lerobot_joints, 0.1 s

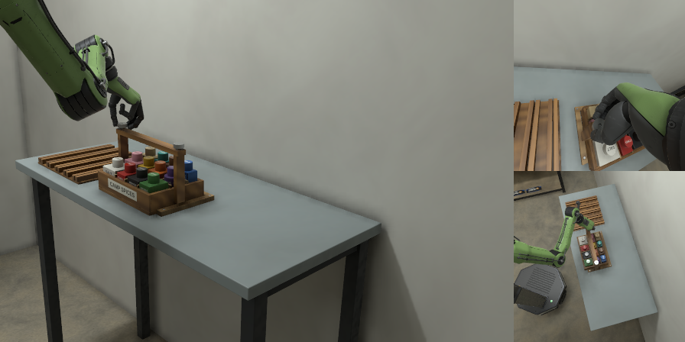R joints 12 28 98 -103 91, 480 -396 180, 15 16 -98, -4 -98 -17, 22, tips 13 26 125, 23 59 124, 7 68 126, -10 41 59. Torso joints 923. Base. Camera -1088 -491 557, 93 -18 -32, -17 -98 4
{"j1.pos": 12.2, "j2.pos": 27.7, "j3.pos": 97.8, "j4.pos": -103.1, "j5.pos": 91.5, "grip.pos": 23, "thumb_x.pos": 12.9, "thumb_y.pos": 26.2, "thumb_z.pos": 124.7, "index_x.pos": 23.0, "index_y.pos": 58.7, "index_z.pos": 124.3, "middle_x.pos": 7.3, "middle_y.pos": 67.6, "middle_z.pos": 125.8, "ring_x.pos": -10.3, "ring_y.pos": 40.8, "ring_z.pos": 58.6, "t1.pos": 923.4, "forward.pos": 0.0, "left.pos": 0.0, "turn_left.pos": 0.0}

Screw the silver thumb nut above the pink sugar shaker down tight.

{"j1.pos": 10.8, "j2.pos": 28.1, "j3.pos": 99.1, "j4.pos": -102.1, "j5.pos": 89.2, "grip.pos": 24, "thumb_x.pos": 13.0, "thumb_y.pos": 25.2, "thumb_z.pos": 124.7, "index_x.pos": 23.0, "index_y.pos": 63.7, "index_z.pos": 125.3, "middle_x.pos": 6.3, "middle_y.pos": 65.5, "middle_z.pos": 124.8, "ring_x.pos": -10.3, "ring_y.pos": 39.8, "ring_z.pos": 60.8, "t1.pos": 923.3, "forward.pos": 0.0, "left.pos": 0.0, "turn_left.pos": 0.0}
